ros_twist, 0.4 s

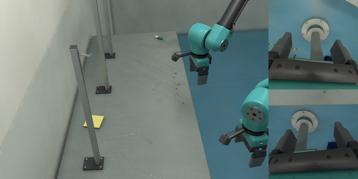R 536 -278 198, 0 0 -100, 0 -100 0, 91. L 512 138 181, 0 0 -100, 0 -100 0, 94. Camera 930 704 942, -9 -78 -62, -98 16 -6

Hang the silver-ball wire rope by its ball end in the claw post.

right_twist: {linear: {x: 0.104, y: 0.073, z: -0.044}, angular: {x: 0.00, y: 0.00, z: 0.56}}
right_gripper: {position: 0.033}
left_twist: {linear: {x: 0.000, y: 0.000, z: 0.000}, angular: {x: 0.00, y: 0.00, z: 0.00}}
left_gripper: {position: 0.094}
